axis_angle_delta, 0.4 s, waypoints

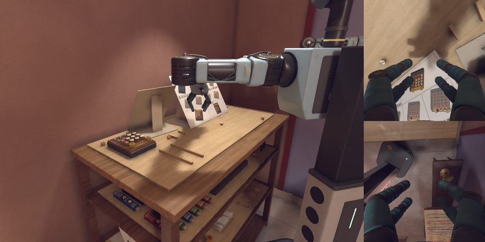R 388 -240 219, -12 -9 -99, 58 -81 0, 49, tips 19 -32 131, 19 32 131, -19 32 131, -19 -32 131. L 416 364 127, 17 0 -99, 12 99 2, 41, tips 18 29 131, 19 -28 131, -19 -29 131, -19 29 131. Base. Camera -587 682 418, 92 -21 -33, -23 -97 0

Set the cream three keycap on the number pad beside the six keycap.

right position: -0.1 0.0 0.0; gripper: 4.8; index: 0.0 0.0 0.0; middle: 0.0 0.0 0.0; ring: 0.0 -0.1 0.0
left position: 0.2 -3.5 0.5; rotation: -0.36 0.88 -0.31 1.7; gripper: 4.1; thumb: 0.0 0.0 0.0; index: 0.0 0.0 0.0; middle: 0.0 0.0 0.0; ring: 0.0 0.0 0.0
base: 0.0 0.0 0.0
